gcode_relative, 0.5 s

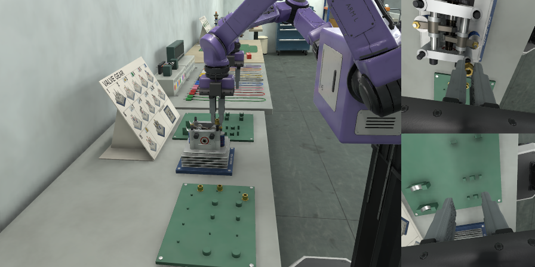R 407 -277 174, 0 -1 -100, -100 4 0, 40. L 437 27 157, 0 0 -100, -100 5 0, 12. Base. Camera 379 941 496, 11 -91 -39, -99 -11 -3

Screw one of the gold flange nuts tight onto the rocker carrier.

T2 G91 G1 X0.5 Y0.3 Z-6.8 A0.0 B0.0 C0.0 S7.1
